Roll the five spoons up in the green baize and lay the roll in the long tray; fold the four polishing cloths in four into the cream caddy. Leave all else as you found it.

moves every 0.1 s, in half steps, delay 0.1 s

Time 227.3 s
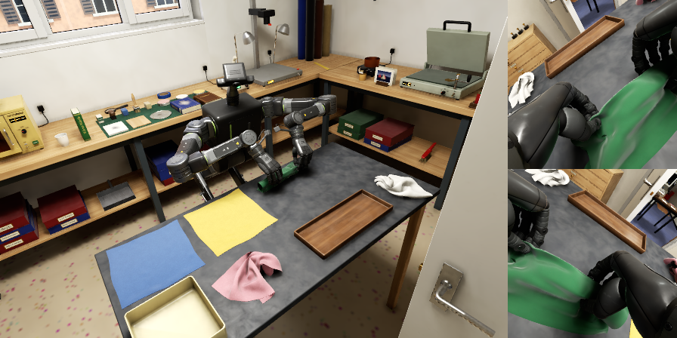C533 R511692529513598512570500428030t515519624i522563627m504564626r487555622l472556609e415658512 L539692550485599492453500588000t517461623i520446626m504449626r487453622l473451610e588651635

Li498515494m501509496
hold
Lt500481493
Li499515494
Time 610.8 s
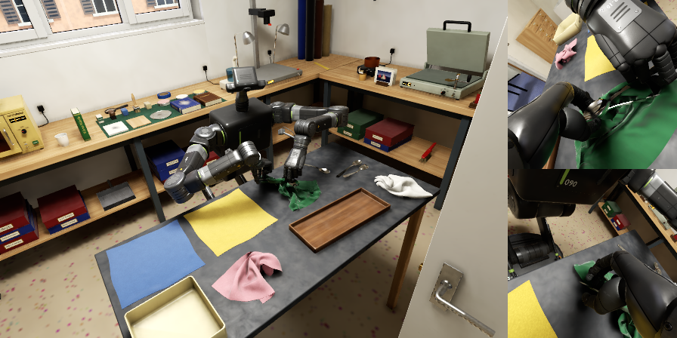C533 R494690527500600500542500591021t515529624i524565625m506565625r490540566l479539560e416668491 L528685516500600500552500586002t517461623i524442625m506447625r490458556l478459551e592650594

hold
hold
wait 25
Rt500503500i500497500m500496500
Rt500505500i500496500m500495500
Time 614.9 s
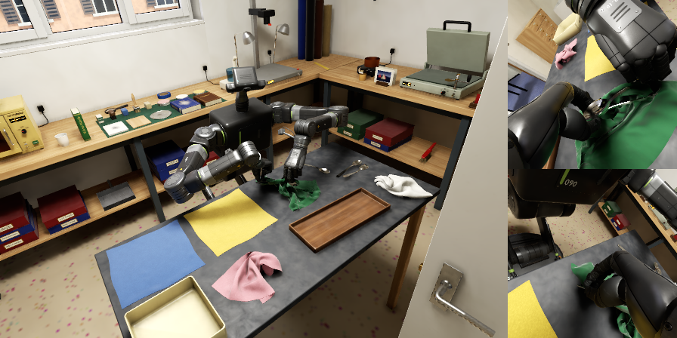C533 R494690527500600500542500591000t515543623i523551625m506549624r490540564l478539558e416668491 L528685516500600500552500586001t517461623i524441625m506447625r490458556l478459551e592650594

Rt501512495i499493497m499494497r500501498l501501498
Rt501513495m499493497r500501498l500501498
Rt501514494i498492497m500493496r500501498
Rt502515494
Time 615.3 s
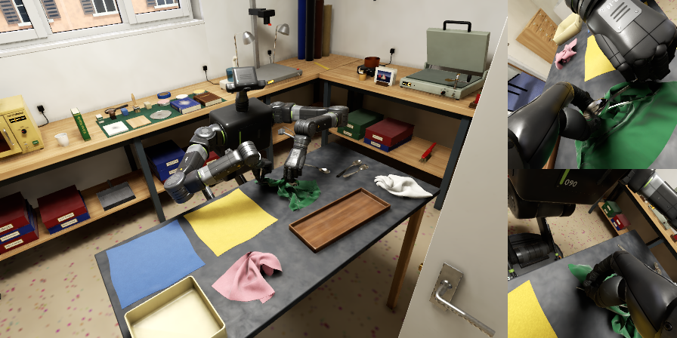C533 R494690527500600500542500591000t516543623i524550624m506549624r490541562l479540556e416668491 L528685516500600500552500586001t517460623i524441625m506447625r490458556l478459551e592650594

Rt500507498i498497499m499497498r500500497l500501498
Rt500499500i499500500m499501500
Rr500501498l500501498
Ri500499500r500501500l501500500
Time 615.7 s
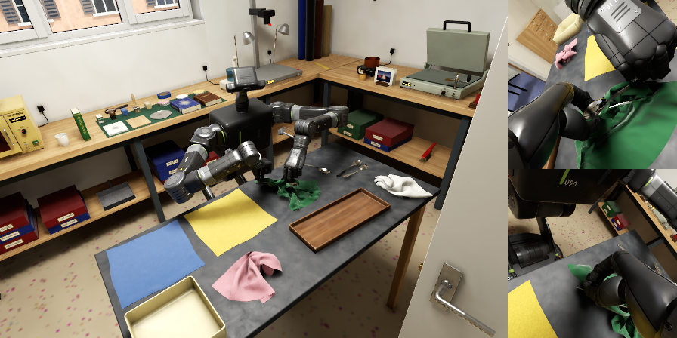C533 R494690527500600500542500591000t516543623i523551625m506549624r490541559l478541554e416668491 L528685516500600500552500586001t517460623i524441625m506447625r490458556l478459551e592650594

Rt500501499
Rm500499500r500500502l500499501
Rt500502500i500498499l500499501
hold
Rt499501500i500500499m500501500l500500501
Rt499495501i501506501m500508501r500500502l500500502
Rt499489501i500512501m500514501
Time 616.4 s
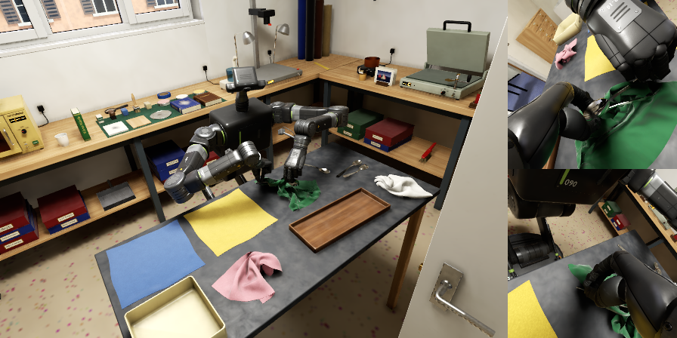C533 R494690527500600500542500591000t516541624i524551625m506549625r490542560l479540554e416668491 L528685516500600500552500586001t517460623i524441625m506447625r490458556l478459551e592650594

Rt499487501i500513501m500514501
Rt500491500r499500502l500500502
Rm500504500
Rr500500502
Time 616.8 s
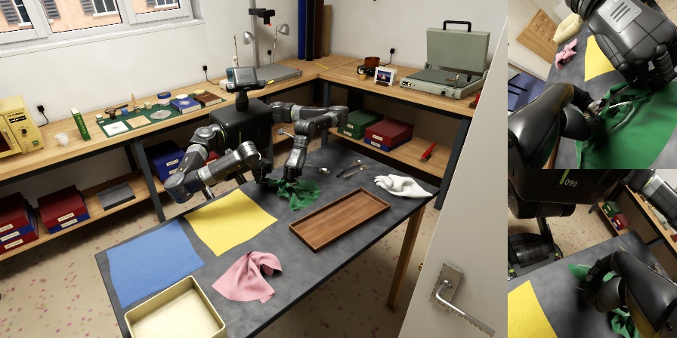C533 R494690527500600500542500591021t515529624i524565626m506564626r490542563l478540557e416668491 L528685516500600500552500586001t517460623i524441625m506447625r490458556l478459551e592650594

Rr500500502l500500501
hold
Rr500499501
Rr500499501l501499501
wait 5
R501500503
R499502502
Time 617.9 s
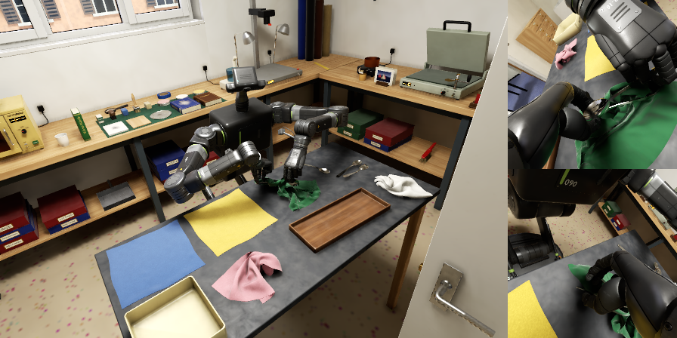C533 R494690527500600500542500591022t515528624i524565626m506565626r490541566l479539559e416668491 L528685516500600500552500586001t517460623i524441625m506447625r490458556l478459551e592650594

R500506500
R498508499
R498510499
R498512499
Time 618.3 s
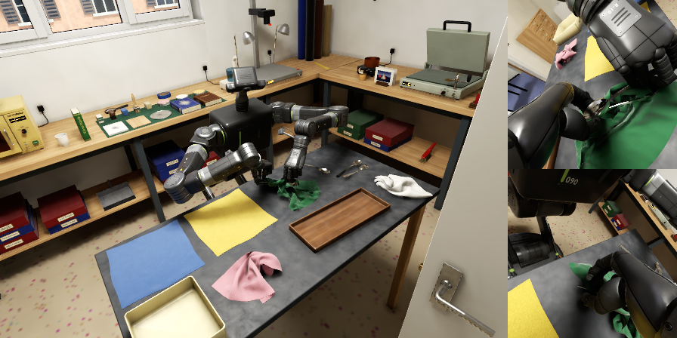C533 R493691527500600500542500591022t515528624i524565626m506565626r490541566l479539559e415668491 L528685516500600500552500586001t517460623i524441625m506447625r490458556l478459551e592650594

R498510499
R498506499
hold
hold
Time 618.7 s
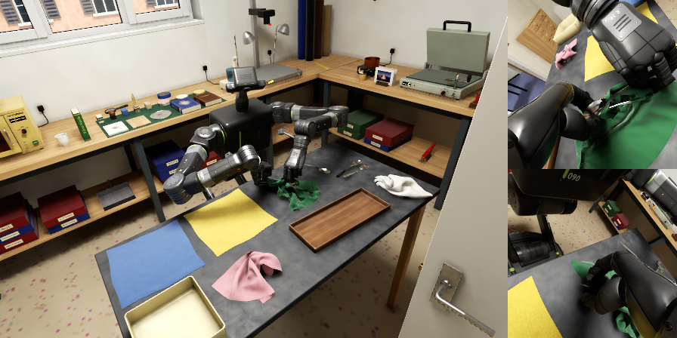C533 R493693526500600500542500591022t515528624i524565626m506565626r490541566l479539559e414669491 L528685516500600500552500586001t517460623i524441625m506447625r490458556l478459551e592650594

hold
Rt500503500i500495499m500496499
Rt500505500i500493499m500495499
Rm500495500
Rt500504500i500495500m500496500
Rt500504500i500496500m500496500
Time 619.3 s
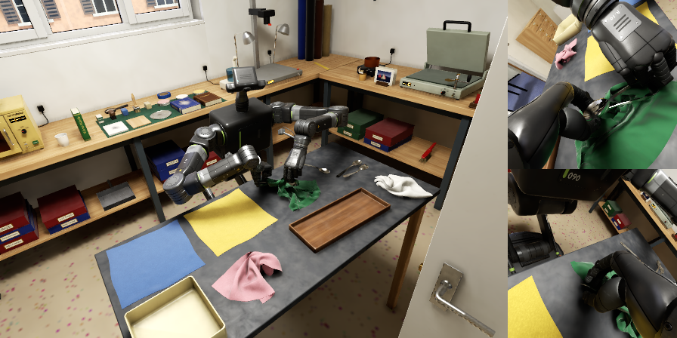C533 R493693526500600500542500591012t515533624i524559625m506560625r490541566l479539559e414669491 L528685516500600500552500586001t517460623i524441625m506447625r490458556l478459551e592650594

Rt500504500i500496500m500495500
Rt500504500i500495500m500496500
Rt500504500i500496500m500496500
Rt500504500i500495500m500499500
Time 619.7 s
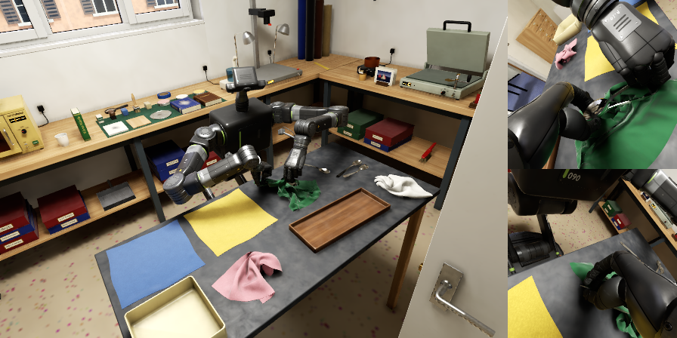C533 R493693526500600500542500591003t515537624i524554625m506556625r490541566l479539559e414669491 L528685516500600500552500586001t517460623i524441625m506447625r490458556l478459551e592650594

Rt500499500i500495500
Ri500495499m500500499
Rt501511497i498495498m500494498
Rt503527489i496490495m499488494r500500497l500500498
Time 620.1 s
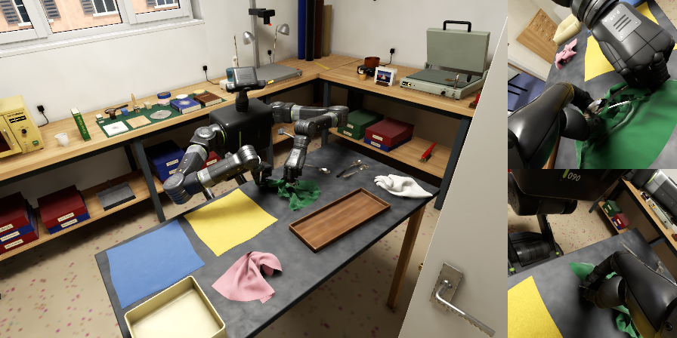C533 R493693526500600500542500591002t515536625i525550626m506555625r490541566l479539559e414669491 L528685516500600500552500586001t517460623i524441625m506447625r490458556l478459551e592650594

Rt505539481i494485492m499483491
Rt505538479i495483491m498483490r500500497l501500497 Li498509497r500499499
Rr500500497
Rl501501498
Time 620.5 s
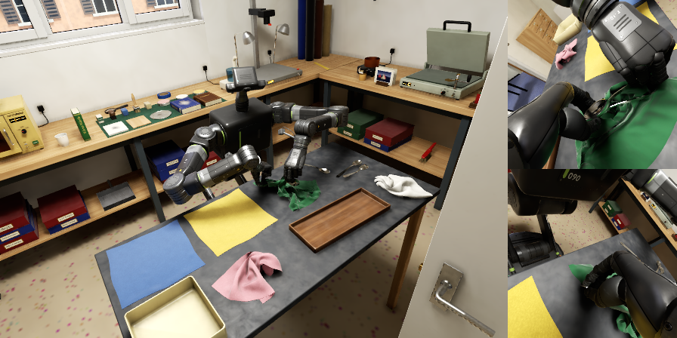C533 R493693526500600500542500591000t515540624i525549625m505552624r490540563l479539557e414669491 L528685516500600500552500586001t517461623i524441625m506447625r490458556l478459551e592650594

Rr500500497l500501498 Lt500484494i499508497
Ri496482491r500500497l500500498
Rl500500498 Lm499509496
Rr500501497l500501498
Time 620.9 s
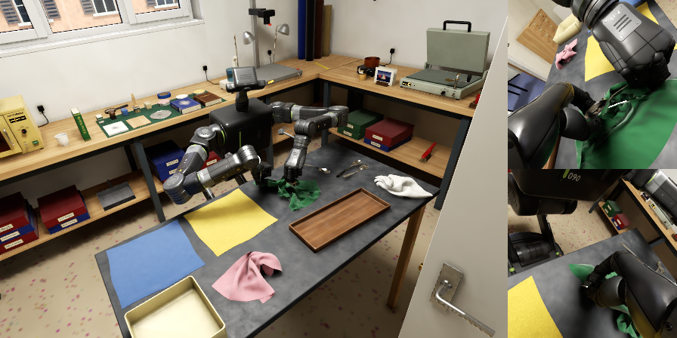C533 R493693526500600500542500591000t515541624i523550625m507552624r490540559l479540554e414670491 L528685516500600500552500586002t517461623i523442625m506448625r490457556l478459551e592650594

hold
hold
Rr500501498l500501498 Lt500488495i499505498m500506497
Lt500496499i500502500m500502499
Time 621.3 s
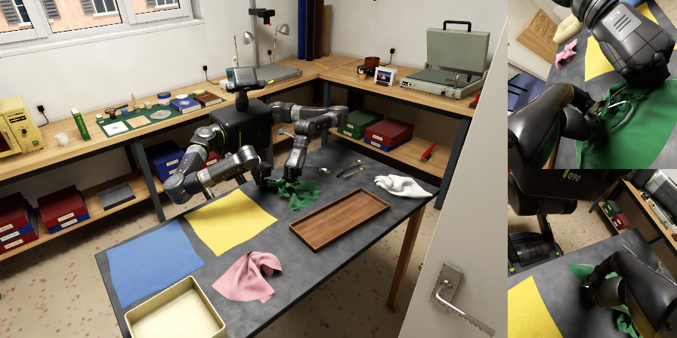C533 R493693526500600500542500591000t515541624i523550625m507552624r490541557l478541552e414670491 L528685516500600500552500586002t517462623i523442625m505448625r490457556l478459551e592650594

Lt500501500i500499500m500499500
Lt500501500i500499500m500498500
Lt500501500i500498500m500498500
Lt500501500i500497500m500498500
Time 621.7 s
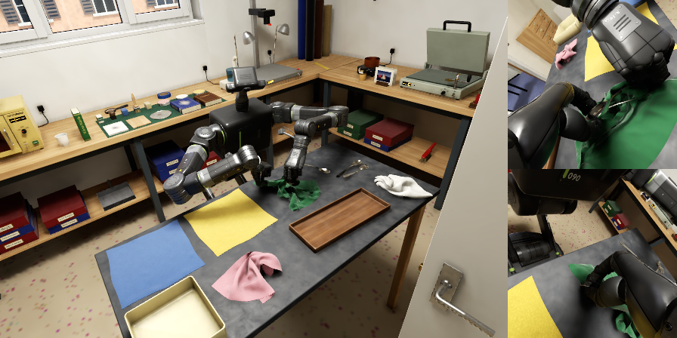C533 R493693526500600500542500591000t515541624i523551625m507552624r490542556l478542551e414670491 L528685516500600500552500586006t516464624i523440625m505446625r490457556l478459551e592650594

Lt500506500i500493500m500492500r500501502l500501502
Lt499513500i500488500m500484500r500502504
Lt499518500i500484500m501480500l500502505
Lt499519500i500482500m501480500r500501506l500501503
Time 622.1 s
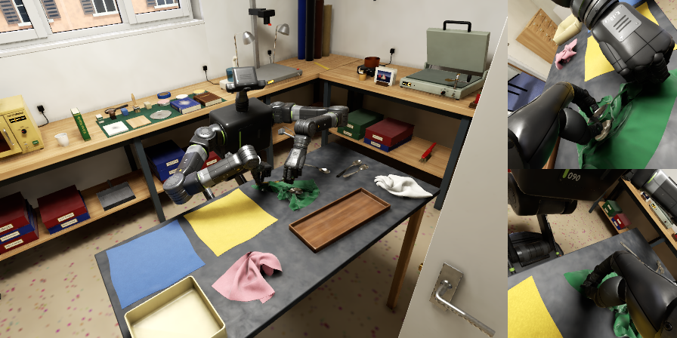C533 R493693526500600500542500591000t515542623i523551625m507552625r490542556l478542551e414669491 L528685516500600500552500586024t516472624i524431625m505435625r490459558l478459553e592650594

Li500488500m501486500
Li500495500r500500504l501500502
hold
Lr500500502
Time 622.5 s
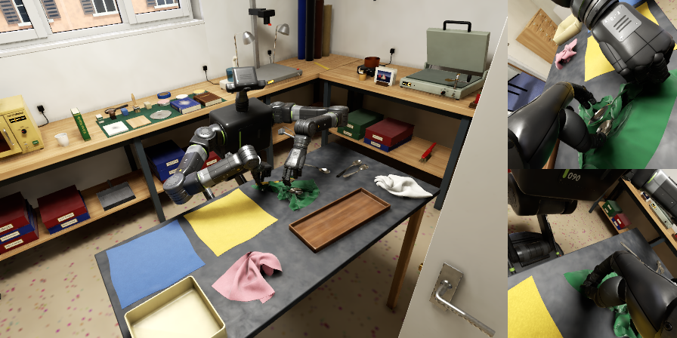C533 R493693526500600500542500591000t515542623i523551625m507553625r490542556l478542551e414669491 L528685516500600500552500586056t515488624i524418625m506418625r490459565l479461557e592650594

Lr500500502l500500502
hold
Ll500500502
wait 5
R499496502 Lt500496500i500503500m500504500
R499494502 L500498500500496500500t500494500i500505500m500505500
R499488502 L499498497500494500500i500505500m500505500
R501484503 L499498497498492499500t500496500i500505500m500505500
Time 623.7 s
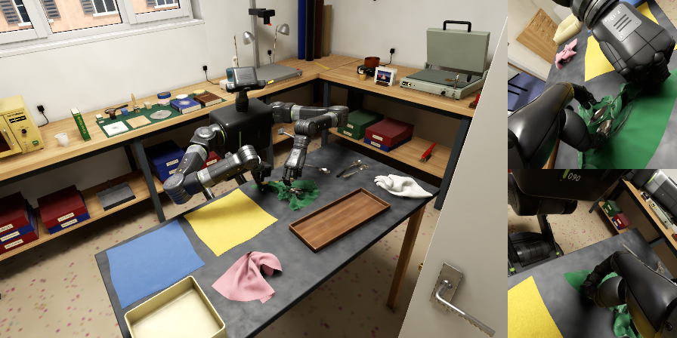C533 R493693526500600500542500591000t515542623i523551625m507553625r490542556l478542551e414669491 L528685516500600500550500586048t515485624i524421625m506421625r490459566l479461559e592650594

R501480503 L497500497498490499500t500499500i500501500m500501499
R500478504 L498500495498488499500t500493500i500503500m500504499r500500499l500500499
R499476504 L496500494500486500500t500501500i501500500m500501500r500501500l500501500
R499476502 L498498493500486500500t500494500i500504500m500504500r500500499l500500499
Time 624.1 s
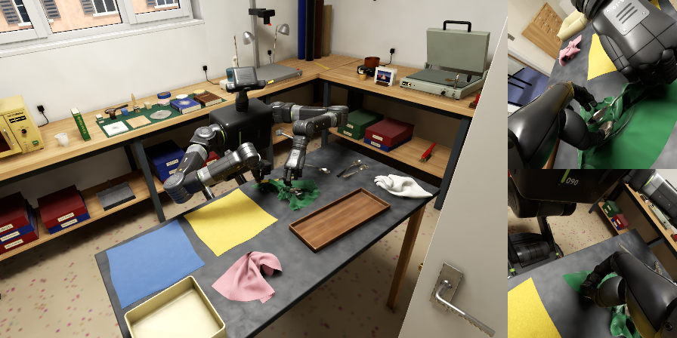C533 R493690526500600500542500591000t515542623i523551625m507553625r490542556l478542551e415668491 L527685515500600500545500589043t515482624i524424625m506424625r490459566l479461559e592650593

R499478502 L498498495500486500500t500501500i500501500m500500501r500500501l500500501
R501478503 L498498493500486500500
R501480503 L498500495500488500500
R501480503 L498500495498490499500
